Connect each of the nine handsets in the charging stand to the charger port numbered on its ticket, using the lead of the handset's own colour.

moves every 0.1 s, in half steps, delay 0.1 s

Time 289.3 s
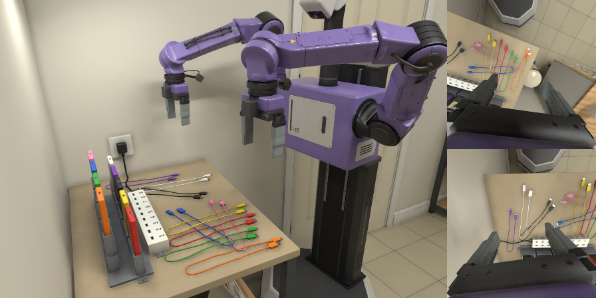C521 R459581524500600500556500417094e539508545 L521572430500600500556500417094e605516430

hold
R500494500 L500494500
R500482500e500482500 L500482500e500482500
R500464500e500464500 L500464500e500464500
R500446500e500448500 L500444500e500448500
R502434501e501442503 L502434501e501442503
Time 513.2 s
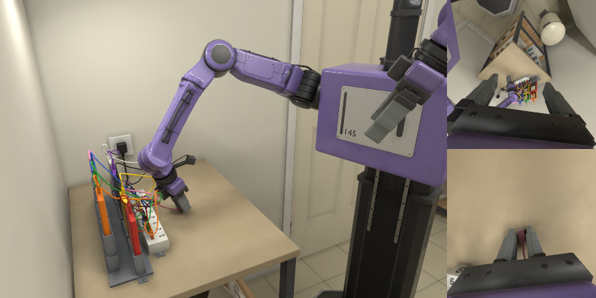C521 R466636472527592528567503425023e496526494 L568547390456586524452500412094e669517348

R500500500
hold
hold
R502488502
R506466503
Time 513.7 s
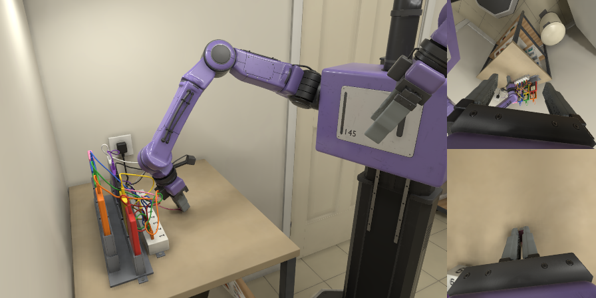C521 R466636472527592528566503425011e496526494 L568547390456586524452500412094e669517348

R501438504496500509500
R493414507490504523500
R475396514484506534500e550412570
R456386520481508539500e558416584
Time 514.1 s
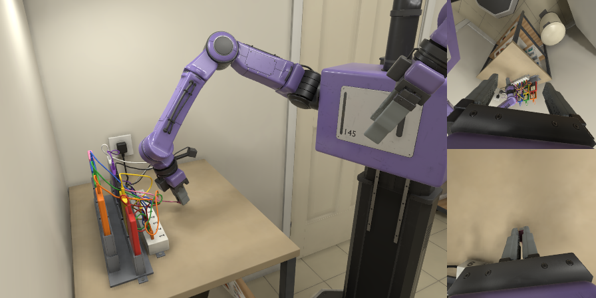C521 R465626472521595525565505424011e501515501 L567547390456586524452500412094e669517348

R436384529478510541500
R419386534476510542500
R405390534476510542500
R393394528474510542500
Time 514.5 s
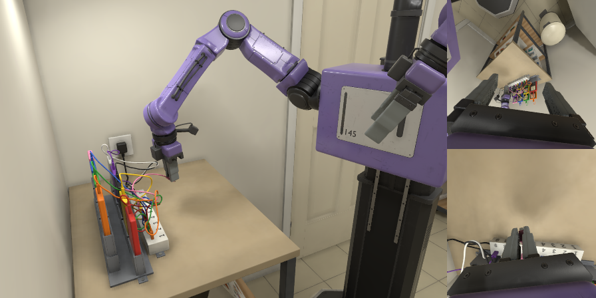C521 R455608477499599511559510420011e511504515 L568547390456586524452500412094e669517348

R383402518474510542500e525492553
R373410508474510542500e509508540
R364416498472510542500
R363418494473510540500
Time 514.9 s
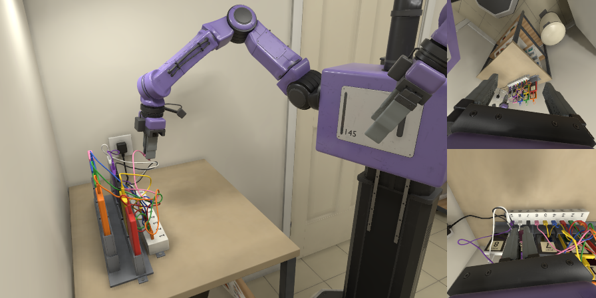C521 R436592479476597497552510415011e513504522 L568547390456586524452500412094e669517348

R385432494476508534500
R425456497
R462478497492502513500
hold
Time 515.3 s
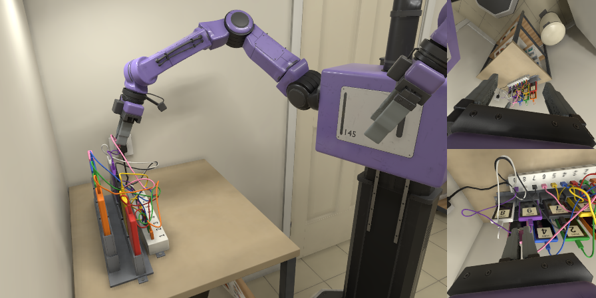C521 R419582479460591487547508412011e511507523 L567547390456586524452500412094e669517348

hold
hold
hold
R478496498492502511500
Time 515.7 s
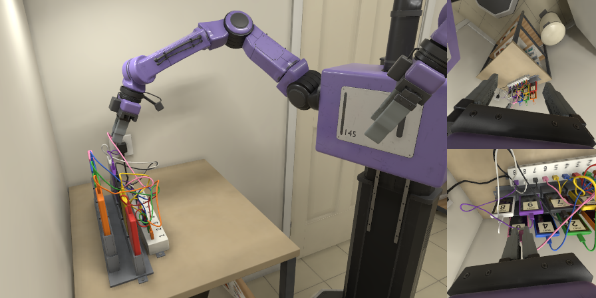C521 R418581478459590486547508412011e511507523 L567547390456586524452500412094e669517348

R456494494484504520500
R438492493477504526500
R432492492475504528500
R437496491477504528500
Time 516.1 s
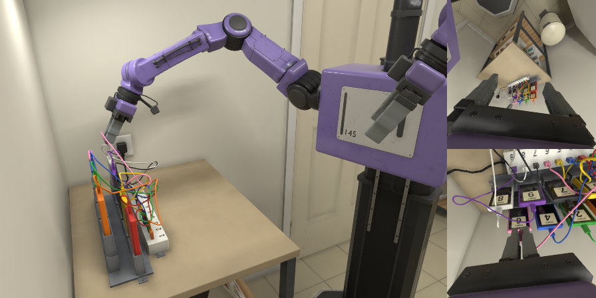C521 R410580477449583478544504410011e510510525 L568547390456586524452500412094e669517348

R443502490479504525500
R455514490485504518500
R465522490
R479520492
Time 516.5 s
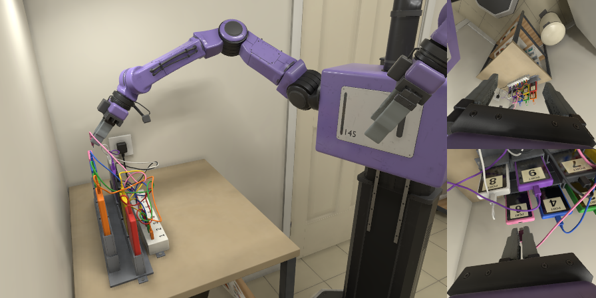C521 R401582476440575472542500409011e507514525 L568547390456586524452500412094e669517348

R489512496
hold
hold
hold
